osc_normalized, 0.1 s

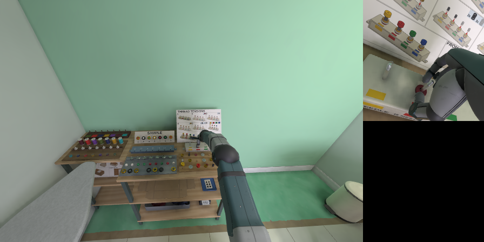R 819 107 44, 2 18 -98, 99 -13 0, 13, tips 17 27 107, 18 65 108, 7 45 63. Camera 30 180 764, 85 7 -52, 8 -100 0

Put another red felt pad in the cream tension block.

[-0.001, 0.000, 0.025, 0.000, 0.000, 0.000, 0.57, 0.000, 0.000, 0.000, 0.000, 0.000, 0.000, 0.000, 0.000, 0.006]
